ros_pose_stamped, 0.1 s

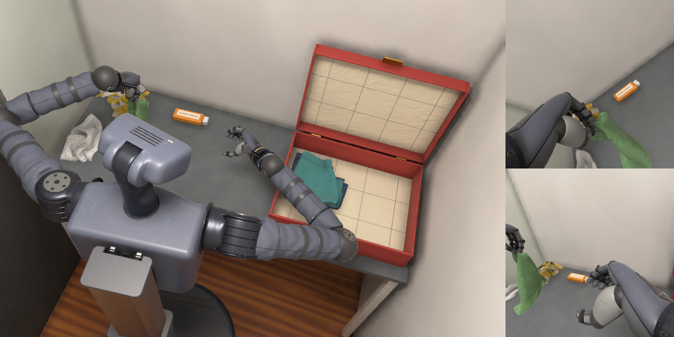R 500 -103 192, 8 76 -64, 98 7 20, 52, tips 15 13 124, 21 80 125, 4 80 126, -12 81 122, -28 83 109. L 557 235 256, 0 0 -100, -100 7 0, 0, tips 15 -43 122, 19 -58 125, 4 -58 125, -13 -52 121, -28 -53 109. Base. Camera -425 -290 1484, 55 6 -83, 20 -98 7
right_pose: {position: {x: 0.5004, y: -0.1026, z: 0.1922}, orientation: {x: -0.587, y: -0.691, z: -0.349, w: 0.237}}
right_gripper: {position: 0.0517}
right_thumb: {thumb_x: 0.0150, thumb_y: 0.0131, thumb_z: 0.1242}
right_index: {index_x: 0.0211, index_y: 0.0798, index_z: 0.1253}
right_middle: {middle_x: 0.0037, middle_y: 0.0799, middle_z: 0.1256}
right_ring: {ring_x: -0.0121, ring_y: 0.0809, ring_z: 0.1217}
right_little: {little_x: -0.0278, little_y: 0.0830, little_z: 0.1093}
left_pose: {position: {x: 0.5569, y: 0.2348, z: 0.2564}, orientation: {x: -0.681, y: 0.732, z: 0.000, w: 0.003}}
left_gripper: {position: 0.0004}
left_thumb: {thumb_x: 0.0154, thumb_y: -0.0425, thumb_z: 0.1218}
left_index: {index_x: 0.0193, index_y: -0.0584, index_z: 0.1254}
left_middle: {middle_x: 0.0039, middle_y: -0.0575, middle_z: 0.1246}
left_ring: {ring_x: -0.0125, ring_y: -0.0520, ring_z: 0.1213}
left_little: {little_x: -0.0277, little_y: -0.0534, little_z: 0.1091}
base: {forward: 0.0000, left: 0.0000, turn_left: 0.000}

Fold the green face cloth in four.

right_pose: {position: {x: 0.5005, y: -0.1028, z: 0.1920}, orientation: {x: -0.587, y: -0.692, z: -0.348, w: 0.236}}
right_thumb: {thumb_x: 0.0152, thumb_y: 0.0129, thumb_z: 0.1249}
right_index: {index_x: 0.0210, index_y: 0.0798, index_z: 0.1260}
right_middle: {middle_x: 0.0037, middle_y: 0.0800, middle_z: 0.1256}
right_ring: {ring_x: -0.0121, ring_y: 0.0811, ring_z: 0.1217}
right_little: {little_x: -0.0279, little_y: 0.0831, little_z: 0.1093}
left_pose: {position: {x: 0.5550, y: 0.2047, z: 0.2861}, orientation: {x: -0.680, y: 0.733, z: 0.000, w: 0.000}}
left_gripper: {position: 0.0000}
left_thumb: {thumb_x: 0.0188, thumb_y: -0.0661, thumb_z: 0.1100}
left_index: {index_x: 0.0196, index_y: -0.0404, index_z: 0.1181}
left_middle: {middle_x: 0.0042, middle_y: -0.0493, middle_z: 0.1207}
left_ring: {ring_x: -0.0126, ring_y: -0.0524, ring_z: 0.1213}
left_little: {little_x: -0.0276, little_y: -0.0539, little_z: 0.1091}
